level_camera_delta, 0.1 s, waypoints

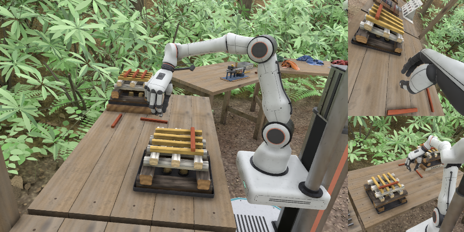R -31 479 1077, 1 100 0, -49 1 -87, 23, tips 21 44 176, 33 89 178, 9 89 178, -14 57 94, -30 55 84. Base. Camera 600, 3 42 91, 100 -6 0

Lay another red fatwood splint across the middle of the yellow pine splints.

R478529566501477499499t500501500i500500500m500498500r500500500l501500500 B500500500
